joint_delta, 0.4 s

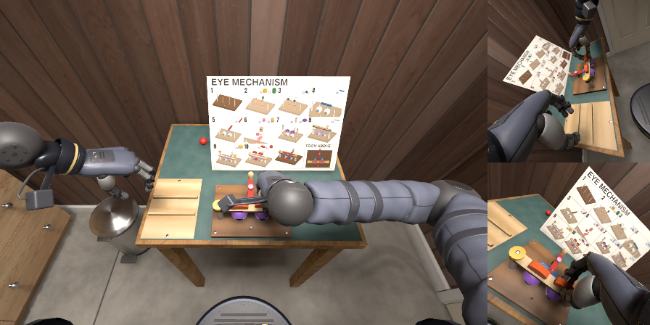R joints 55 31 -82 134 23 -103 86, 393 -53 965, 0 -1 -100, 100 6 0, 9, tips 15 34 124, 24 59 125, 6 58 125, -10 43 56, -22 41 51. L joints 75 86 -83 130 96 -49 -21, 387 252 1034, 0 -1 -100, -50 87 0, 37, tips 15 -21 125, 23 -72 125, 6 -73 126, -10 -41 66, -21 -39 59. Torso joints 770. Base. Head 0 52. Camera 125 0 1474, 61 0 -79, 0 -100 0

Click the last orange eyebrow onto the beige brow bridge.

R492505493494489516497491t502517494i499493497m500491496r500500500l500500500 L500499500500499500501501t500500500i500500500m500500500r499500499l501500501 E500500
